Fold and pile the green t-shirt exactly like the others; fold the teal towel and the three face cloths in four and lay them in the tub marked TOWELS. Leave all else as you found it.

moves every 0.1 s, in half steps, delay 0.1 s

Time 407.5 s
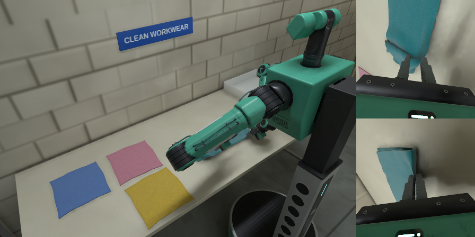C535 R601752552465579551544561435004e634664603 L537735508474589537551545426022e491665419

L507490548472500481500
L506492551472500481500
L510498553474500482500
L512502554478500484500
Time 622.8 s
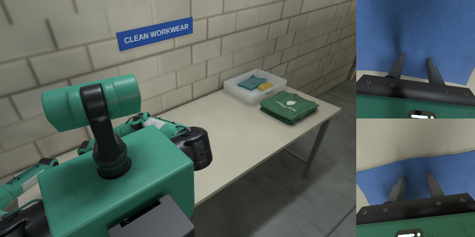C535 R366754476500600500554500416045e449658466 L327754450500600501555501416046e320667362

R503506498499500498497 L502506499497500500497
hold
R503506498500500500497 L502506499500500500497
hold
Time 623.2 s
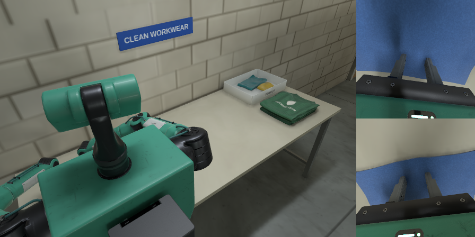C535 R366754476500600500554500416038e448658465 L327754451500600500555500416038e320667363

R504506499500500500497 L503506498500500500497
hold
R504506499499500498497 L502506496500502500497
hold
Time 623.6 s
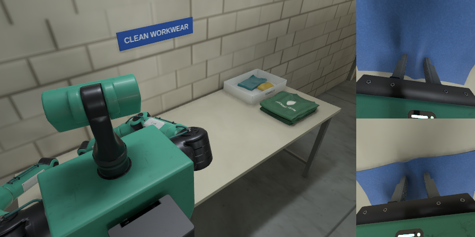C535 R366754476500600501554501416033e449658466 L327754451500600501555501416033e320668363

R503506498500500500497 L502506496497500500497
hold
R504506499500500500497 L503506498500500500497
hold
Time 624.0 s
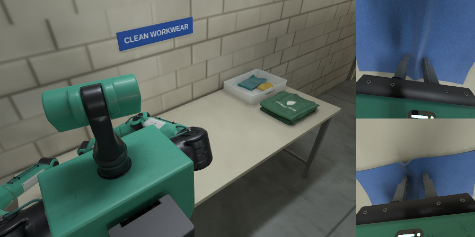C535 R366754476500600501554501416027e448658466 L327754451500600500555500416027e320668363

R503506498500498500497 L503506498500500500497
hold
R504506499499500498497 L502506499498500501497
hold
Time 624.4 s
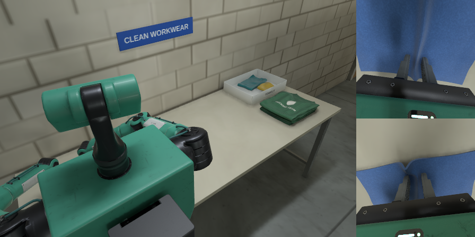C535 R366754476500600501555501416022e449658466 L327754451500600501555501416022e320668362

R504506499500500500497 L502506496499500498497
hold
R504506499500500500497 L503506498500500500497
hold
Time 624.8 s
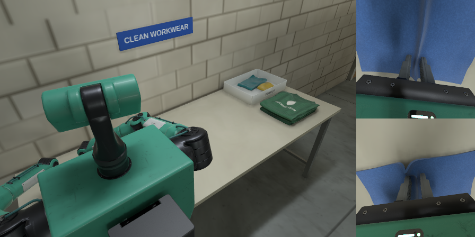C535 R366754476500600501555501416017e449658466 L327754451500600500555500416017e320668363

R503506498499500498497 L502506496498500501497
hold
R504506499498500501497 L502506499500500500497
hold
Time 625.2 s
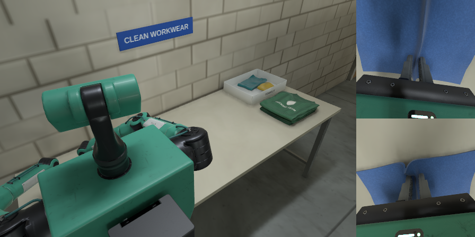C535 R366754476500600500555500416012e448658465 L327754451500600500555500416012e320668363

R504506499500500500497 L503506498500500500497
hold
hold
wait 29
R504488499500500500497 L503490498499500498497
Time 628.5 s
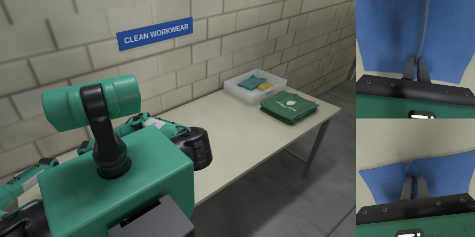C535 R366754476500600500554500416009e449658466 L327754451500600501555501416008e320668363

R504470499 L503470498
R503452500500500500497 L502452499e487474500
R502440499 L502440499
R504432499 L504434499498500501497
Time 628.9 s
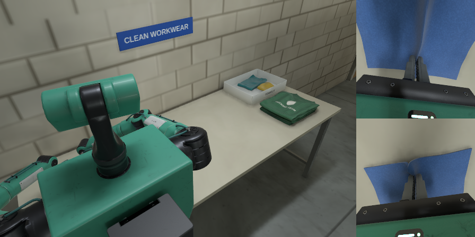C535 R366749476500600500554500416005e450654468 L327749451500600500555500416005e318665362

R507428502 L507430499
R512428506 L512428506500500500500
R519428511500498500504 L519428511500500500504
R526430518 L526428518500498500500
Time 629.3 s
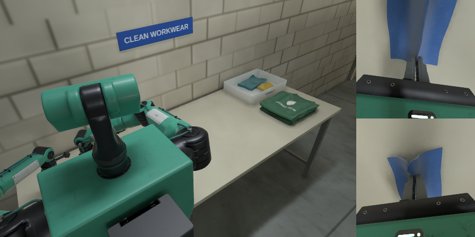C535 R367734477500600500554500416005e454645473 L328735451500600500555500416004e315658361

R536436523 L536436520e505472529
R542448528500498500500 L544448527501498502500
R547460534501498502500 L547462532
R547478534504498502500e545480518 L549478533502498503500
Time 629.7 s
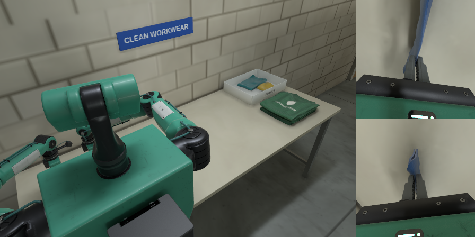C535 R374721481499600501555501417005e462637479 L335721456499600501556501417005e315653365

R546490533504498502500e542486515 L547490532505498504500
R540496529504498502500e537492512 L542496528505498504500
R534500524504498502500 L534500521504498502500
R523508510505500504500 L522508508505500504500
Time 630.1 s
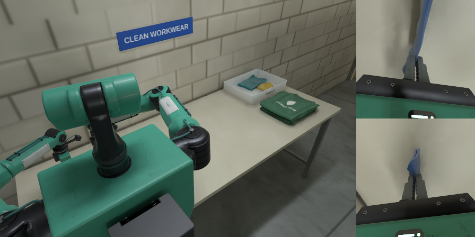C535 R383718488498600503556504417005e472633483 L345719463497600503557504418005e319652372

R515518493506500505500 L512518493509500505500
R512520480511500507500 L512522480511500507500
R515520473511500507500 L516520472511500507500
R520520470511500507500 L520520470511500507500
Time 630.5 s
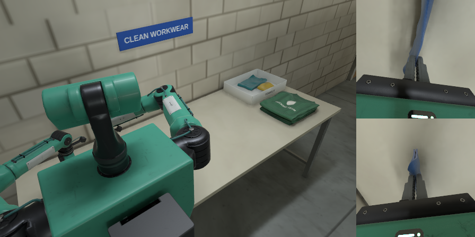C535 R387722488494599508556510418005e477634484 L349722463494599509556511418005e319654371

R524522469512500509500 L524524469511500507500
R525526468513500510500 L524528466512500509500
R526528465513500510500 L526526465513500510500
R525530463515500509500 L525528463513500510500
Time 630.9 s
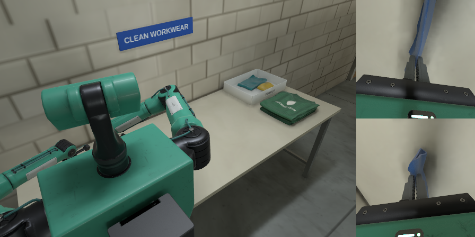C535 R392727482488598517555521419005e482635485 L353727456488598517556520419005e317657365

R526530465515500509500 L526532462513500510500
R527530464513500510500 L527532464514500512500
R527532464514500512500e509526498 L527532464516500511500
R526532465516500511500 L526532465516500511500e499524483
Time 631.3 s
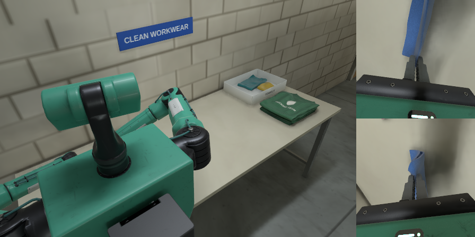C535 R398735473480594527553534422005e486640485 L359735448480594528553534423005e316664358

R526532465516500511500 L523532464514500512500
R524532466515500509500 L523530467514500512500
R522530470515500509500 L521530468513500510500
R521528471514500512500 L521530471513500510500
